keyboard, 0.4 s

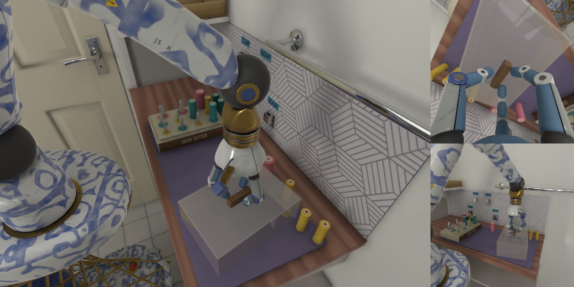R 35 412 314, 0 100 0, -57 0 82, 35, tips 0 -26 146, 22 13 147, -22 12 146. Base. Camera 523, -2 66 75, 100 3 0

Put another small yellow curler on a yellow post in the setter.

> f5 x20 thumb 0 4 -1 index -5 -2 -1 middle 5 -3 -1
